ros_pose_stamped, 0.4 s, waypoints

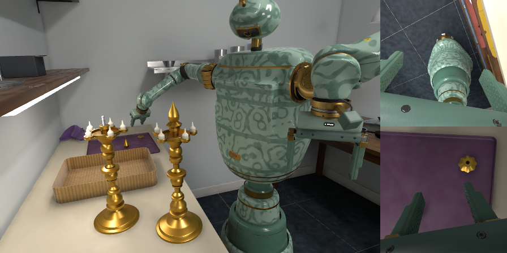R 243 -754 139, 5 -63 -78, -100 -9 1, 57. L 257 365 284, -1 -1 -100, 57 -82 0, 110. Base. Camera 741 592 523, -53 -80 -28, -83 56 -3
right_pose: {position: {x: 0.2428, y: -0.7538, z: 0.1394}, orientation: {x: 0.698, y: -0.633, z: 0.244, w: 0.227}}
right_gripper: {position: 0.0570}
left_pose: {position: {x: 0.2569, y: 0.3648, z: 0.2841}, orientation: {x: 0.954, y: 0.300, z: -0.006, w: 0.001}}
left_gripper: {position: 0.1100}
base: {forward: 0.0000, left: 0.0000, turn_left: 0.000}

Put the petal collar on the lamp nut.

right_pose: {position: {x: 0.1880, y: -0.8524, z: 0.0698}, orientation: {x: 0.657, y: -0.651, z: 0.264, w: 0.273}}
left_pose: {position: {x: 0.2568, y: 0.3648, z: 0.2842}, orientation: {x: 0.954, y: 0.300, z: -0.005, w: 0.001}}
